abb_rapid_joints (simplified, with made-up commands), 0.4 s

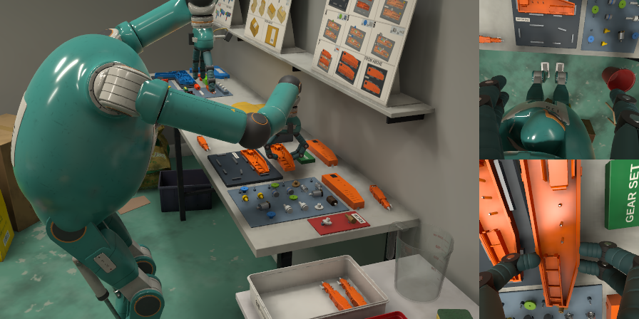R joints 82 28 -48 75 64 -102 61, 546 -56 31, -5 0 -100, 99 -11 -5, 41, tips 0 -30 130, 12 28 130, -12 28 130. L joints 131 33 -63 107 -63 97 18, 298 -60 311, 0 0 -100, 0 -100 0, 126, tips 0 75 145, 12 -74 147, -12 -74 147. Torso joints 431. Base. Camera -22 -1415 661, 27 88 -39, 95 -30 -2
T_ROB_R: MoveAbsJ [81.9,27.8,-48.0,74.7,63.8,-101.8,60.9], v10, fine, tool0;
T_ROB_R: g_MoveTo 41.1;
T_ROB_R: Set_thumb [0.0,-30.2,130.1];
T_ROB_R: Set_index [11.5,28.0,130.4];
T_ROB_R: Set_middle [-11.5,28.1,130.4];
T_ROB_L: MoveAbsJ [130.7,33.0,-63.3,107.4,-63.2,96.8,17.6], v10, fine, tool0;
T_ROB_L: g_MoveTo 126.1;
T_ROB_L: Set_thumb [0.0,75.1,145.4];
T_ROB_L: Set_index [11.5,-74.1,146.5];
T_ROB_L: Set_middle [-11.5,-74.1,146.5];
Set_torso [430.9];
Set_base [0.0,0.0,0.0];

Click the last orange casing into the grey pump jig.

T_ROB_R: MoveAbsJ [83.5,34.7,-57.4,98.0,73.7,-100.7,79.0], v300, fine, tool0;
T_ROB_R: g_MoveTo 26.3;
T_ROB_R: Set_thumb [0.0,-8.8,119.1];
T_ROB_R: Set_index [11.5,9.2,123.0];
T_ROB_R: Set_middle [-11.5,9.3,122.9];
